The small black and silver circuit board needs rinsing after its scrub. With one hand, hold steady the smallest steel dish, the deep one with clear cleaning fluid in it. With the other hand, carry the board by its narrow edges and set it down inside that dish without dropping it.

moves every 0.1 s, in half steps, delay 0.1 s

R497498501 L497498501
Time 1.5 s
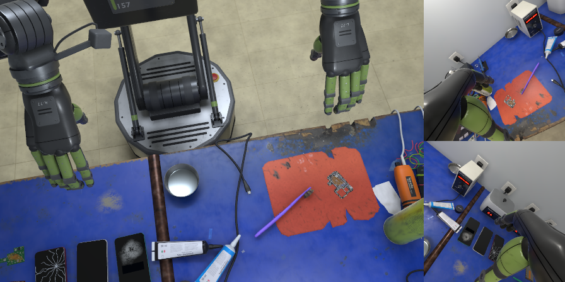C566 R437652313500600499515499401096t515488623i521606624m504606625r487607622l472604602e373644364 L543660347500600500485500599096t515512623i521394624m504394625r487393622l472396602e571656425

Lm500502500
Li498500500m500519499r500511501l500502501
Li496500500m500544485r500542494l502524507
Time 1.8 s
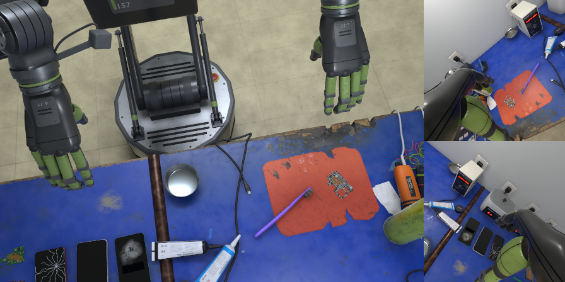C566 R437652313500600500515500401096t515488623i521606624m504606625r487607622l472604602e373644364 L543660347500600500485500599096t515512623i521394624m504396625r487394622l472396602e571656425

Li495500500m501554462r502563467l506554496
Lm502539457r503549448l507560468
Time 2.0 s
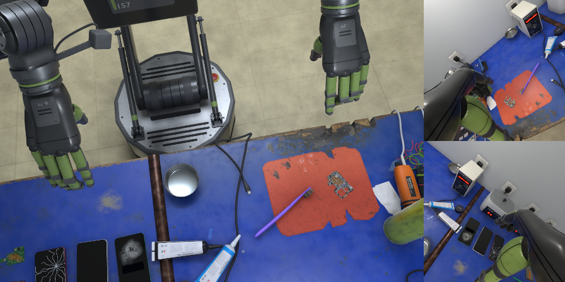C566 R437652313500600500515500401096t515488623i521606624m504606625r487607622l472604602e373644364 L543660347500600500485500599085t515512623i518395624m504430616r487425619l473413608e571657425

Li498500500m502516471l504536455
Lm501503489l501509466
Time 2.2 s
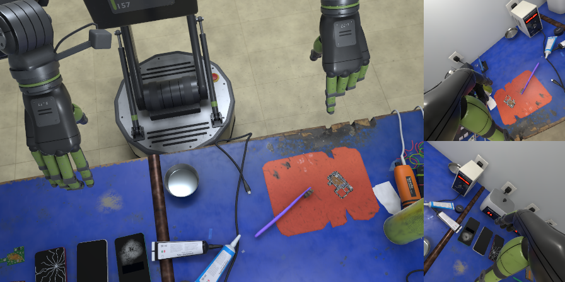C566 R437652313500600499515499401096t515488623i521606624m504606625r487607622l472604602e373644364 L543660347500600500485500599072t515512623i516396624m505455584r490460579l478460585e571657425

Lm500501494l500499488
Lt500499500i500501500m500500495r500499495l501499494
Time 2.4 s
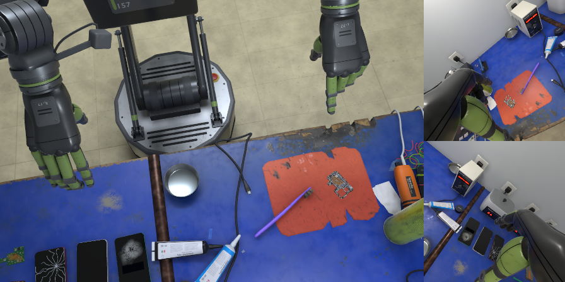C566 R437652313500600499515499401096t515488623i521606624m504606625r487607622l472604602e373644364 L543660347500600500485500599072t515512623i515395624m506456579r490461571l478462564e571656425

R502508505499500496500 L505504498500506500500t500488501i500511501
R510522508500498489500 L514518490500512500500t500485501i500513501
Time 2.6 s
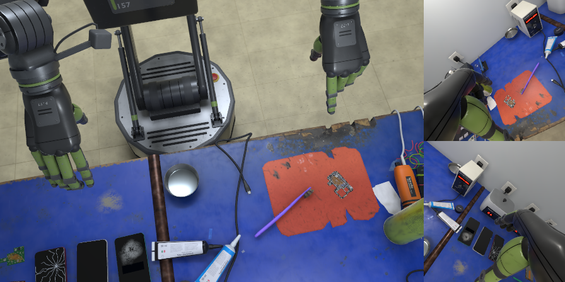C566 R438653313500600499515499401096t515488623i521606624m504606625r487607622l472604602e373644364 L543660347500600500485500599069t515511623i515396624m506456575r490460568l479461561e571656425

R516540510501496481500 L525536484500520500500t500486501i500515501
R517558513503496475500 L534552478501530498500t500487500i500514500
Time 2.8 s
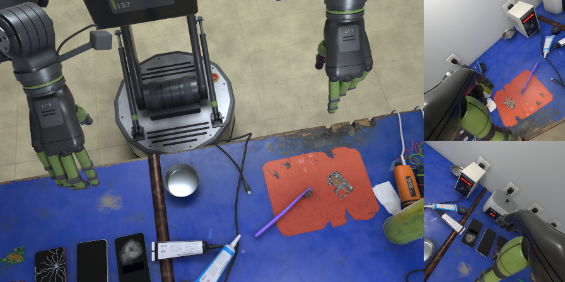C566 R439656314505600499516498401096t515488623i521606624m504606625r487607622l472604602e372646364 L546663345500600500491500600053t515499624i515407625m506456574r490460566l479461560e571658425

R513572511502496471500 L537562480499536497500t500487500i500513500
R511578510501496468500 L536570483498538499500t500487500i500512500
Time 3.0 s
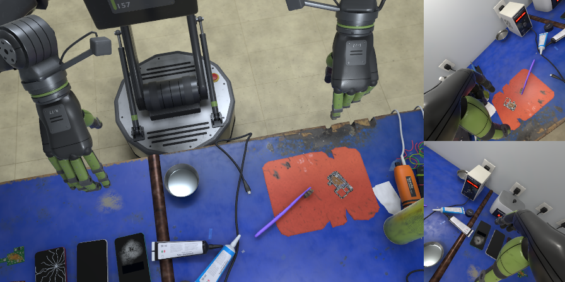C566 R442663315515599500518498402096t515488623i521606624m504606625r487607622l472604602e368652363 L550669343500600500503500600040t515492624i515417625m506456574r490460566l479461560e572661427

R509582510502494467500 L535574485500538500500t500495500i500505500
R509582510503494467500 L535576487500538500500t501482497i502518497m500500498r500500498l500500498
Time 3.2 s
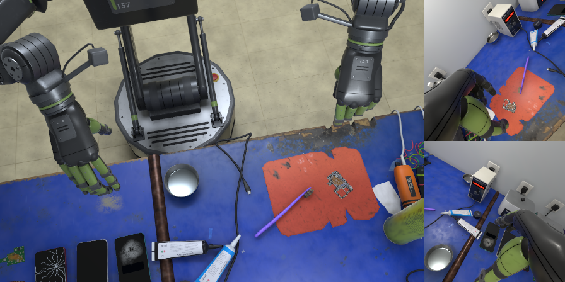C566 R444672316527596501519496402096t515488623i521606624m504606625r487607622l472604602e362660363 L554677341500600500518500598029t515484625i515424625m506456574r490460566l479461560e573665428

R509584510503496467500 L533578486498538499500t500498500i500502500m500500501r499500500l499500500
R509582510502496467500 L529578485499538497500t500498500i500503500m500500501l500500501
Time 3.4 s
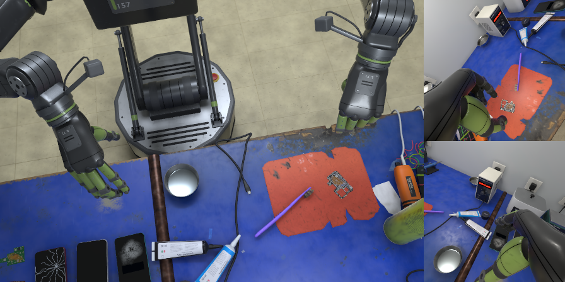C566 R445681317538592503521494402096t515488623i521606624m504606625r487607622l472604602e357669365 L558686339500600500532500595016t516476623i516433624m506456573r490460565l479461558e574668429

R511582510501494468500 L523580483501538498500t499505501i498493501r500500501
R514582509503494469500 L520580480500538500500e492518476
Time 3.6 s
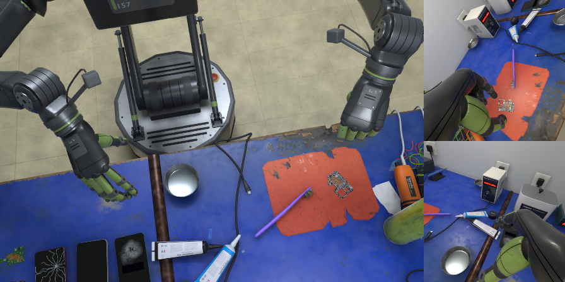C566 R447690318549587504522492403096t515488623i521606624m504606625r487607622l472604602e352677367 L561695337501600500545500589020t515478624i516430625m506456574r490460566l478461560e574671429

R518582509503496467500 L519580477500538500500e485520465
R520580509502496467500 L516578474499538497500i500499500e480524456
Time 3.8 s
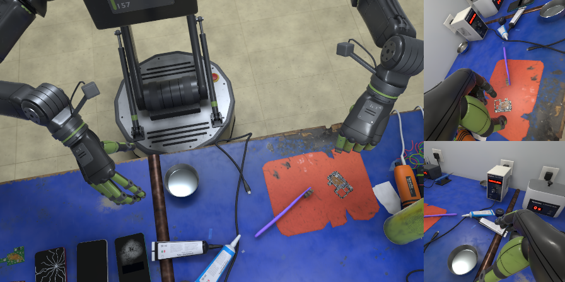C566 R449699319559581506523491403096t515488623i521606624m504606625r487607622l472604602e349685370 L564704335501600500557500582023t515480624i515427625m506456575r490460566l479461560e573673426

R522574510500496470500 L510574474499536497500
R524562511501496473500 L505562474499532497500
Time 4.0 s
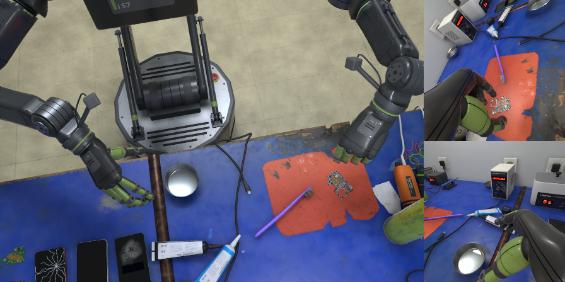C566 R452707320568573507523488403096t515488623i521606624m504606625r487607622l472604602e347693373 L565713332501600500568499573024t515480624i515426625m506456575r490460566l479461560e571676421

R526548512501496479500 L501550475501526498500
R521536508500498487500 L497538478501516498500
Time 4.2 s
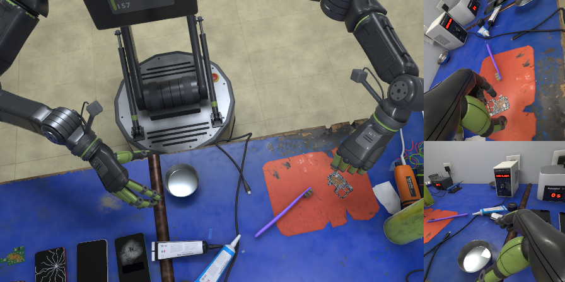C566 R455714321574566509524487404096t515488623i521606624m504606625r487607622l472604602e347699375 L566720329502600499576499565024t515480624i515426625m506456575r490460566l479461560e568678415

R513520505 L497522486498508499500
R505506504 L499508496
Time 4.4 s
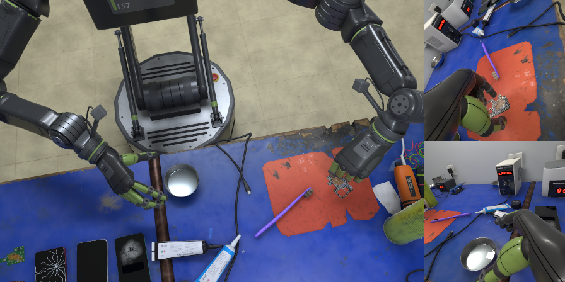C566 R458717321576564510524486404096t515488623i521606624m504606625r487607622l472604602e348703376 L566724326502600500579499561024t515480624i515426625m506456575r490460566l479461560e564680410

hold
hold
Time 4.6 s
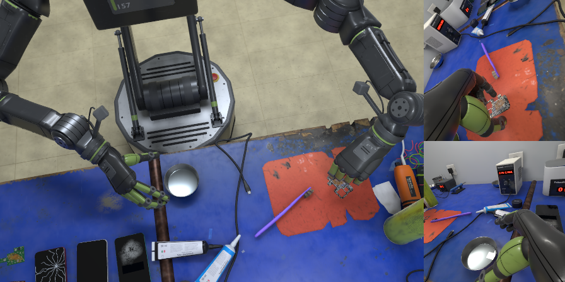C566 R458717322576564510524486404096t515488623i521606624m504606625r487607622l472604602e348704377 L566724326502600499579499561024t515480624i515426625m506456575r490460566l479461560e564680409

hold
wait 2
R497496501 L497494503
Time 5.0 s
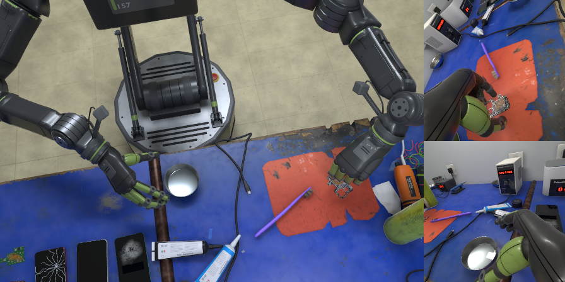C566 R458717322576564510524486404096t515488623i521606624m504606625r487607622l472604602e348704377 L566724326502600499579499561024t515480624i515426625m506456575r490460566l479461560e564681409

L497492503
hold
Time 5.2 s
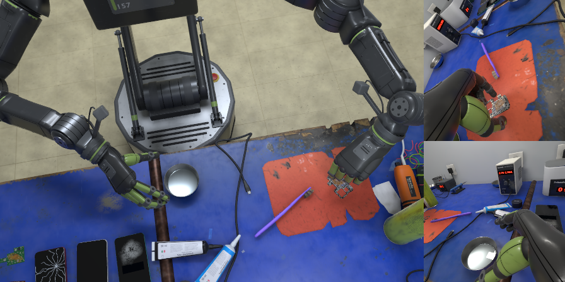C566 R458717321576564510524486404096t515488623i521606624m504606625r487607622l472604602e348704376 L566724326502600499579499561024t515480624i515426625m506456575r490460566l479461560e564680409

hold
hold
L498500499
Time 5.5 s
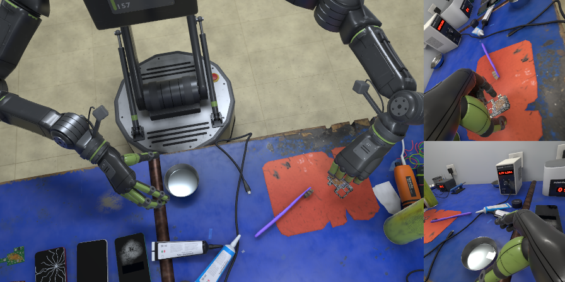C566 R458717321576564510524486404096t515488623i521606624m504606625r487607622l472604602e348704376 L566724326502600499579499561024t515480624i515426625m506456575r490460566l479461560e564680409

L497502497
L498504495
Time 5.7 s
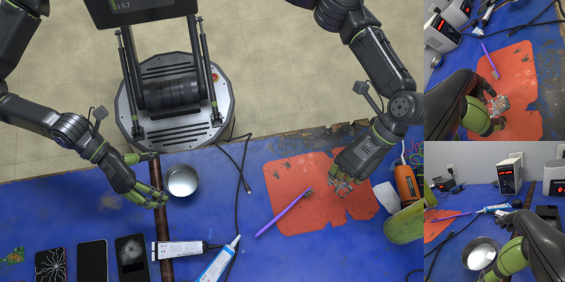C566 R458717321576564510524486404096t515488623i521606624m504606625r487607622l472604602e348704376 L566724326502600499579499561024t515480624i515426625m506456575r490460566l479461560e564680409

L498506495
L497506497
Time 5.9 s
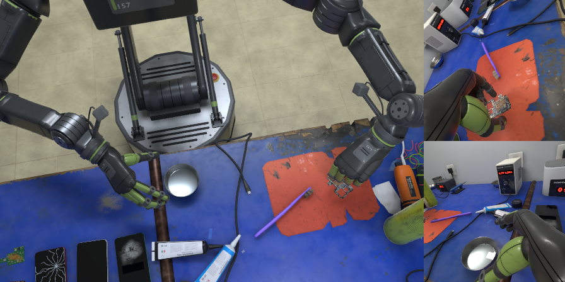C566 R458717321576564510524486404096t515488623i521606624m504606625r487607622l472604602e348704376 L566725325502600499579499561024t515480624i515426625m506456575r490460566l479461560e563681408

L497506497
L498506495
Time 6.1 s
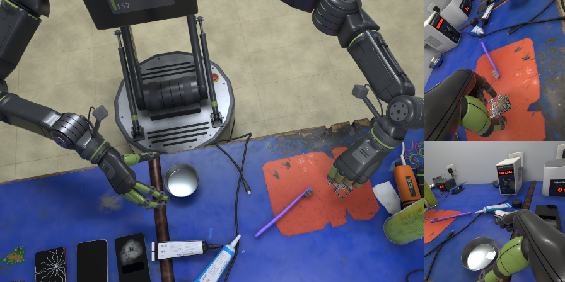C566 R458717321576564510524486404096t515488623i521606624m504606625r487607622l472604602e348704376 L565726324502600499579499561024t515480624i515426625m506456575r490460566l479461560e562681407

L498506495
L498504495
